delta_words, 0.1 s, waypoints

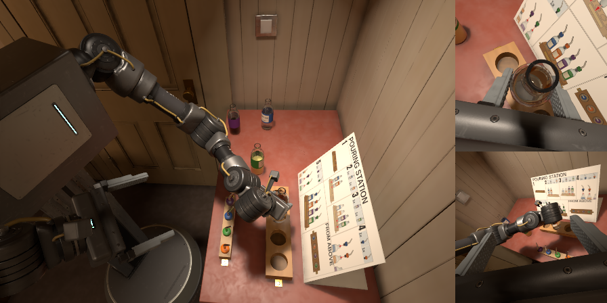R -173 430 230, 73 40 55, 46 31 -83, 110. L 112 794 428, 47 76 45, 69 0 -72, 53. Base. Camera 944, -6 77 63, 100 8 0

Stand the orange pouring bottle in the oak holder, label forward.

R right 0 tipaway 0 L left 1 down 16 tipaway 0 close 11 B500500500
